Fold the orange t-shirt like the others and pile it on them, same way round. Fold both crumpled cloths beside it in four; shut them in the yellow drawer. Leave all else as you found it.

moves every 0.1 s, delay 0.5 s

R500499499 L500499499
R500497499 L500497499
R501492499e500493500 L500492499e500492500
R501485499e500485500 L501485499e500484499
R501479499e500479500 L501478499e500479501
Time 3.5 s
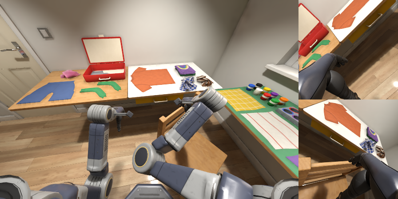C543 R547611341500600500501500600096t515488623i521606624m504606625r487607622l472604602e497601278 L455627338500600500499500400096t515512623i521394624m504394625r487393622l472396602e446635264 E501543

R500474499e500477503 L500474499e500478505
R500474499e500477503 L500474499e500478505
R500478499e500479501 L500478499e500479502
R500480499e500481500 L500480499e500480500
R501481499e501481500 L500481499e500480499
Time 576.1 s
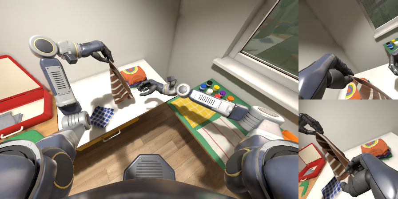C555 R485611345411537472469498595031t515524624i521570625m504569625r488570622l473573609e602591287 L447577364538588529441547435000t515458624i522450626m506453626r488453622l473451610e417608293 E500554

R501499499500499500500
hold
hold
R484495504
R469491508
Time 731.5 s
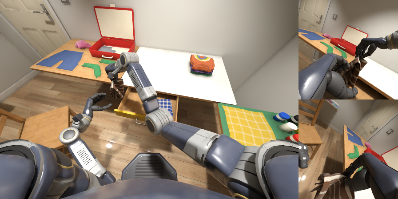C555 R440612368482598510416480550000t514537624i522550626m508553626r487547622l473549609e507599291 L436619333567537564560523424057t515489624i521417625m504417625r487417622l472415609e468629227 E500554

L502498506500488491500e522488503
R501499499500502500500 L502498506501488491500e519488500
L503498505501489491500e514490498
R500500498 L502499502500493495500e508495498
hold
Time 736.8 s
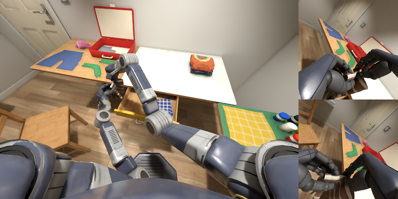C555 R440612368483598511419479554000t514537624i522550626m508553626r487547622l473549609e507600290 L439616358543518588590500456013t515468624i521439626m504440625r487440621l472438609e486622238 E500554

Lt500499500i500506498r500502500l500502500
Lt500501501i500505499m500502500
Lr500502500l500502500
Lt500501500i500504499
hold
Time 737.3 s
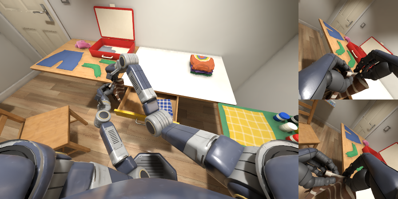C555 R440612368483598511419479554000t514537624i522550626m508553626r487547622l473549609e507600290 L439616358543518588590500456002t516459622i521441625m504442625r487446621l472443609e486622238 E500554

Ll500501500
Lt500500501
hold
Li500503500
Lr500501500
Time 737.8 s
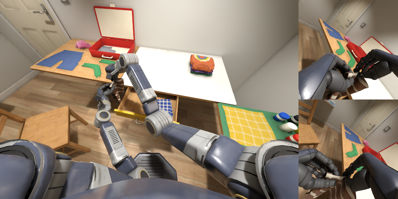C555 R440612368483598511419479554000t514537624i522550626m508553626r487547622l473549609e507600290 L439616358543518588590500456005t515463624i521442626m504443625r487449622l472446609e486622238 E500554

Lt500498499i499504499m500501500l500501500
Lm500502500r500502500
hold
Li500504499l500501500
hold
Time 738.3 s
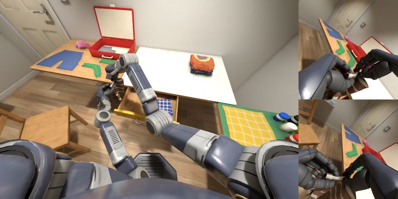C555 R440612368483598511419479554000t514537624i522550626m508553626r487547622l473549609e507600290 L439616358543518588590500456007t515465625i521442626m504444625r487449622l472447609e486622238 E500554

hold
hold
L501499496
L501499493
L501499492
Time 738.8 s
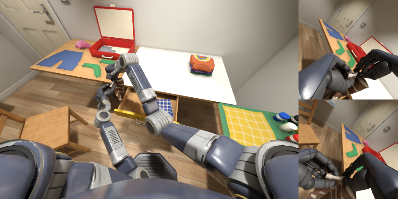C555 R440612368483598511419479554000t514537624i522550626m508553626r487547622l473549609e507600290 L439616358543518588590500456006t515465624i521442626m504445626r487451622l472448609e486622238 E500554

L500499492
L499499493
R501499500 L499499493
L499499492
L500499492
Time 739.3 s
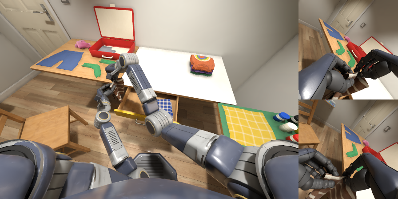C555 R440612367483598511419479554000t514537624i522550625m508553626r487547622l473549609e507600289 L439616356543518588590500456006t515465624i521442626m504445626r487451622l472449610e486622237 E500554

L500499492
L500499493
L500499495
hold
hold
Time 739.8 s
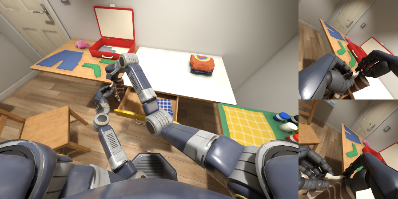C555 R440612368483598511419479554000t514537624i522550626m508553626r487547622l473549609e507600290 L439616353544518588590500456005t515465624i521444626m504445626r487451622l472449610e486621234 E500554

hold
hold
hold
hold
hold
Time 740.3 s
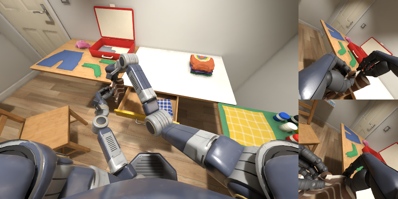C555 R440612368483598511419479554000t514537624i522550626m508553626r487547622l473549609e507600290 L439616351544518588590500456004t515465624i521444626m504445626r487451622l472449610e486621232 E500554

hold
L500498497
L500497495
L500496494
L500495494
L499496495
L499496495
L500496495
L500496495t500502500i500494500m500495500r500491500l500495500
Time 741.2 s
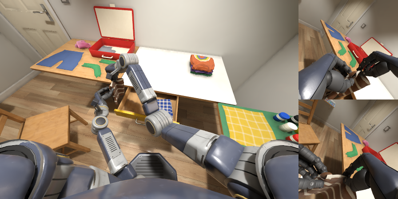C555 R440612368483598511419479554000t514537624i522550626m508553626r487547622l473549609e507600290 L439615350543518588590500456004t515464624i521445626m504445626r487451622l472449610e486621231 E500554

Lt500503501m500494500l500491500
L501499498m500495500r501492500l500492500
Lt500502500r500495500l500494500
Lr500497500l500496500
hold
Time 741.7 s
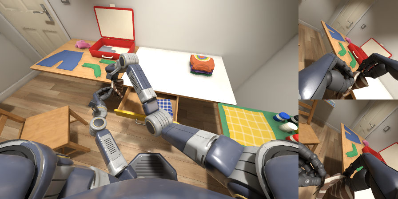C555 R440612368483598511419479554000t514537624i522550626m508553626r487547622l473549609e507600290 L438613347543518588590500456002t515463624i521446625m504445625r487451622l472449610e487620230 E500554

Lr500499500
hold
hold
hold
hold
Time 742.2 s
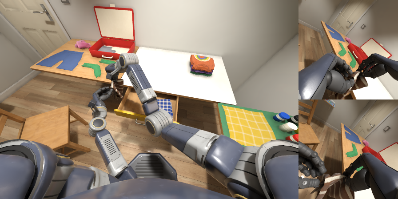C555 R440612368483598511419479554000t514537624i522550626m508553626r487547622l473549609e507600290 L438613347544518588590500456011t515467624i521440625m504440625r487440622l473439609e487620230 E500554

hold
hold
hold
hold
hold
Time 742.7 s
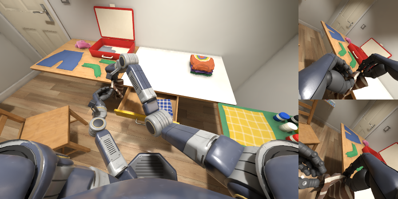C555 R440612368483598511419479554000t514537624i522550626m508553626r487547622l473549609e507600290 L438613347544518588590500456011t515467624i521440625m504440625r487440622l473438609e487620230 E500554

hold
hold
R498499499500498500500 L498500491499504503500t500507500i500492500m500493500r500492500l500492500
R496499499500496500500 L496501484498508506500t500515500i500485500m500486500r500487500l499487500
R495499498500495500500 L495501482498510508500m500486500r500487500l500487500
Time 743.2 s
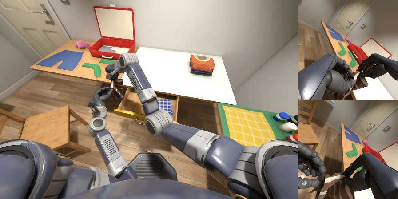C555 R440612368483598511419479554000t514537624i522550626m508553626r487547622l473549609e507600290 L438613347544518588590500456011t515467624i521440625m504440625r487440622l473438609e487620230 E500554

R495499498501494500500 L496502482498510508500r500491500l500491500e488506496
R496499499500494500500 L497501483498510508500
R496499499500495500500 L498501484497510508500
R496499498500495500500 L498501484497510508500
R496498498500494501500 L498502485498510508500
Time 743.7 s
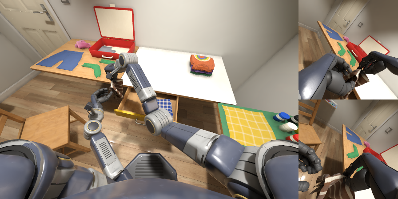C555 R439612368482598510417479551000t514537624i522550626m508553626r487547622l473549609e507599290 L437614343549522584586504449030t515476624i521430625m504431625r487430622l472428610e484621228 E500554

R497499499500494501500 L499502487498510508500
R498499499500495500500 L500502489497510508500
R498499498500497500500 L501502490498509509500
R498499497500498500500 L502502490500508510500
R498500497500498500500 L502502491501508510500
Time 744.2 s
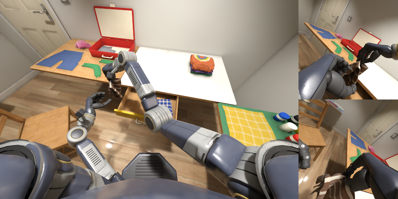C555 R436612367481598509412479542000t514537624i522550626m508553626r487547622l473549609e506596292 L436615333560535573573514433041t515481624i521425625m504425625r487424622l473422610e478624227 E500554

R498499498500498500500 L502503491500508510500
R498499498500498500500 L503503492500508510500
R498499498501498500500 L503503492501507511500
R498500498500498500500 L503503492501507511500
R498500498500498500500 L504503492500508510500
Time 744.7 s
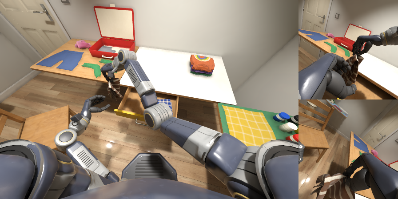C555 R434612367481598507409479536000t514537624i522550626m508553626r487547622l473549609e506593294 L436617327564547561558523422041t515481624i521425625m504425625r487424622l473422610e473627228 E500554

R499500498500498501500 L504503493500508510500
R499500498500498500500 L504503493501508511500
R499500498500498500500 L504503493501508511500
R499500498 L504503493500508510500
R499500498500498500500 L505503493500507510500
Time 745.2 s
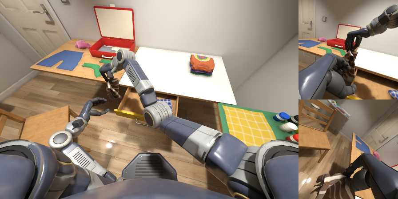C555 R433612366481598506408480532000t514537624i522550626m508553626r487547622l473549609e506591295 L437620323561559552540534415041t515481624i521425625m504425625r487424622l473422610e471628229 E500554

R499500498 L505503493500507511500
R499500498501498500500 L505503493500508511500
R499501498 L505503494501508510500
R500501498500498500500 L506503494501508510500
R500501498 L506503494500508511500
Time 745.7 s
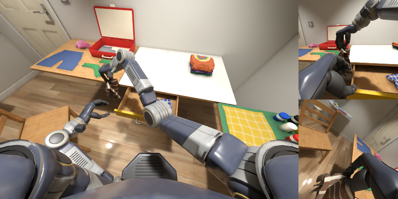C555 R431613366480598506407479529000t514537624i522550626m508553626r487547622l473549609e506590295 L438622319556570544520540411041t515481624i521425625m504425625r487424622l473422610e468630230 E500554

R501501499500498501500 L506503493500508511500
R501502499500498501500 L506503493501507510500
R502504499 L507503493503505509500
R501506498 L508504492505504509500e516493493
R502510498500500501500 L509505491505504509500
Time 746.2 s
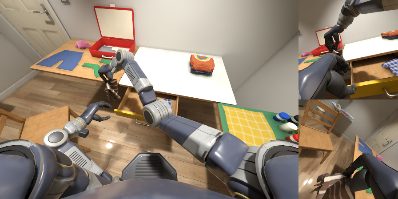C555 R431614365480598505405480526000t514537624i522550626m508553626r487547622l473549609e505589296 L441625316546580537498543410041t515481624i521425625m504425625r487424622l473422610e466630230 E500554

R502513499 L509505491505503509500
R502515499501500502500 L509504491506503509500e522488491
R502515498 L509504492506503509500e524487496
R503513498 L507503494506503509500e521489500
R503511499501500501500 L505502496505503508500e514491499
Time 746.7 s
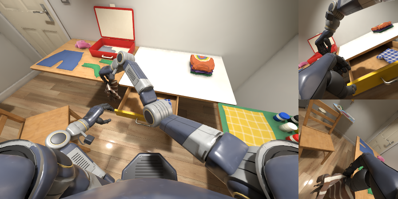C555 R431617365479598505405479524000t514537624i522550626m508553626r487547622l473549609e506590296 L443627312535586537480545413041t515481624i521425625m504425625r487424622l473422610e469629228 E500554

R504509499501500502500 L503500497503502505500
R506506498
R509504498500500502500
R510503497500500503500
R512504497501500503500
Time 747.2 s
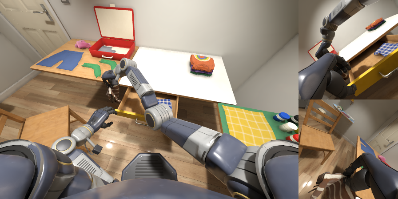C555 R431625365477597506406477524000t514537624i522550626m508553626r487547622l473549609e507594294 L447630309522587544467549419041t515481624i521425625m504425625r487424622l473422610e481622224 E500554

R514504497501499502500
R515503497500499502500
R515503497500500502500
R516503498501500502500
R516503498501500502500
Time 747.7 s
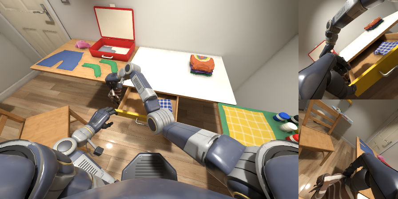C555 R435628364473596507407472524000t514537624i522550626m508553626r487547622l473549609e509600292 L447630309520587546465550421041t515481624i521425625m504425625r487424622l473422610e483621223 E500554

R515504497500500502500
R514504497500500502500
R513504498501500503500
R513505498e503507494
R513505498500500502500
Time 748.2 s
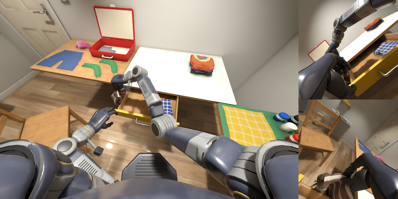C555 R443630363469595508408468523000t514537624i522550626m508553626r487547622l473549609e513606288 L447630309520587545465550421041t515481624i521425625m504425625r487424622l473422610e483621223 E500554

R512505498500500502500
R513506499501500502500
R513505499501500503500
R513506498
R512506498500499502500
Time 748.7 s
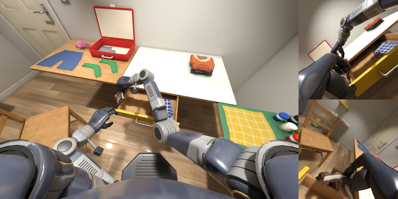C555 R449633363466594509409465523000t514537624i522550626m508553626r487547622l473549609e516612285 L447630309520587545465550421041t515481624i521425625m504425625r487424622l473422610e483621223 E500554

R512506499501499502500
R512506499501500502500
R512506499501500503500
R511506499
R511506499500500502500
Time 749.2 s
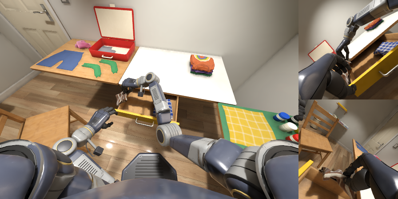C555 R456636362461592509411460522000t514537624i522550626m508553626r487547622l473549609e519615283 L447630309520587545465550421041t515481624i521425625m504425625r487424622l473422610e483621223 E500554

R510506498
R510507498500500501500
R510507499501500501500
R510507499501500502500
R510507498
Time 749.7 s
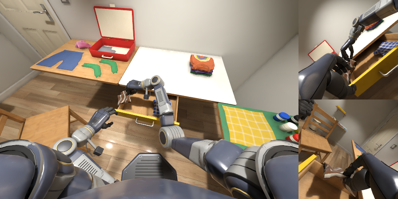C555 R462640362458590511413456521000t514537624i522550626m508553626r487547622l473549609e522618281 L447630309520587545465550421041t515481624i521425625m504425625r487424622l473422610e483621223 E500554

R510507498500500501500
R510506499
R510507499500500501500
R509508499
R509508499501500502500
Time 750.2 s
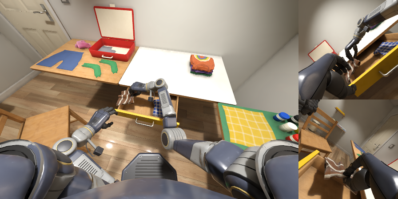C555 R468644362455589511414454521000t514537624i522550626m508553626r487547622l473549609e525620279 L447630309520587545465550421041t515481624i521425625m504425625r487424622l473422610e483621223 E500554

R509507499
R509507499500500501500
R507507498500500501500
R504505498
R502501499
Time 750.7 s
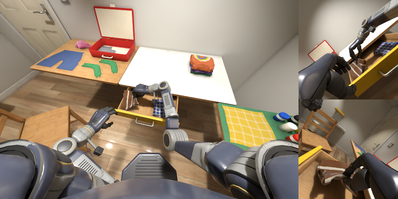C555 R473648362453588511415452521000t514537624i522550626m508553626r487547622l473549609e527622278 L447630309520587545465550421041t515481624i521425625m504425625r487424622l473422610e483621223 E500554

hold
hold
hold
hold
R499499499
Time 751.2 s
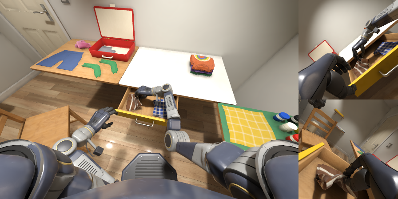C555 R476652361452587512416450521000t514537624i522550626m508553626r487547622l473549609e529623277 L447630309520587545465550421041t515481624i521425625m504425625r487424622l473422610e483621223 E500554

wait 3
R502502499
R504505499500500501500
R506506498
R506506498
R506506499
R505506499
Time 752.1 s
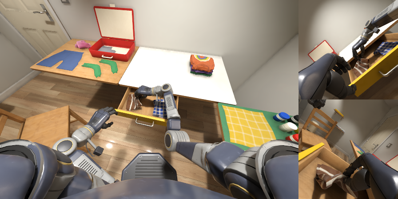C555 R476652361452587512416450521000t514537624i522550626m508553626r487547622l473549609e529623277 L447630309520587545465550421041t515481624i521425625m504425625r487424622l473422610e483621223 E500554

R505506498501500501500
R506506498
R506506498
R505505498
R505506498
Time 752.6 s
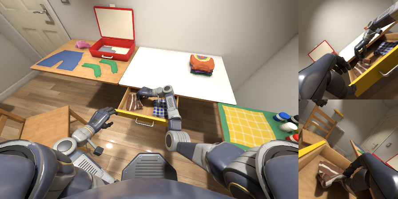C555 R479655361451586512416450521000t514537624i522550626m508553626r487547622l473549609e530623277 L447630309520587545465550421041t515481624i521425625m504425625r487424622l473422610e483621223 E500554

R506506499500500501500
R506506499
R506505498
R506506498
R506506499500500501500
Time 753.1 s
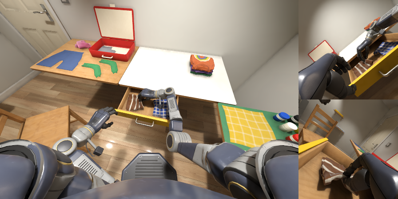C555 R481659360450586513417449521000t514537624i522550626m508553626r487547622l473549609e531624276 L447630309520587545465550421041t515481624i521425625m504425625r487424622l473422610e483621223 E500554

R506506499
R505505498
R503503498
R501501499501499500500
hold
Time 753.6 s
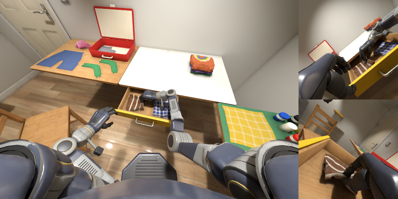C555 R485662360449585513417448521000t514537624i522550626m508553626r487547622l473549609e532624276 L447630309520587545465550421041t515481624i521425625m504425625r487424622l473422610e483621223 E500554

R500499499500500500500
hold
hold
Rt506537481
R500499500t504527488i498487494m496492495r500504501l499504501
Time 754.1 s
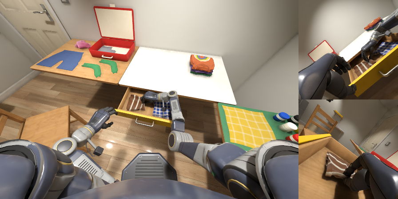C555 R487665360449585513418447521000t514537624i522550626m508553626r487547622l473549609e533625277 L447630309520587545465550421041t515481624i521425625m504425625r487424622l473422610e483621224 E500554

R499498500t502507497i499503499m496504498r499514501l498513501
Rt501492500i499514500m498511499r500516500l499515501
R499498499t502489500i499516500m499512499l500516500
Rt502486501i499514499m499511500r501511499l501508499
R499498499t501494500i499506499m499504500r500505500l501504499
Rt500499500i499500500r500502500
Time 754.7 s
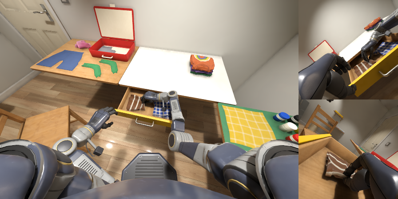C555 R486665360449585513418447521000t514537624i522550626m507553626r487548622l473550609e533624277 L447630309520587545465550421041t515481624i521425625m504425625r487424622l473422610e483621223 E500554

R499498500
hold
Ri501499500
R500499499
hold
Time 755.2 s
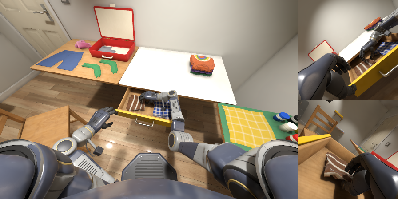C555 R486664360449585513418447521026t515527624i521568625m504567625r488567621l472567610e533624276 L447630309520587545465550421041t515481624i521425625m504425625r487424622l473422610e483621223 E500554

hold
R503499498
R507498497
R508498497
R508497498
R508496498
R507496498
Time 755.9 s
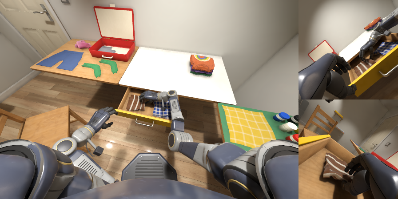C555 R486663360449585513418447521023t515528624i521566625m504566625r488566622l472568609e533624277 L447630309520587545465550421041t515481624i521425625m504425625r487424622l473422610e483621223 E500554

R506494498500500499500
R506492498500501498500
R506489497500501498500
R506487497499501498500
R506484498499501498500
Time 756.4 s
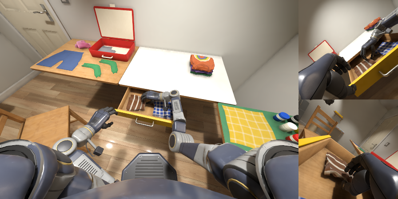C555 R490662359449585513418447521023t515528624i521566625m504566625r488566622l472568609e534625276 L447630309520587545465550421041t515481624i521425625m504425625r487424622l473422610e483621223 E500554

R506483498499501498500
R507482497499501498500e497499499
R508483497500502498500
R508483496500503497500
R509483494499504497500
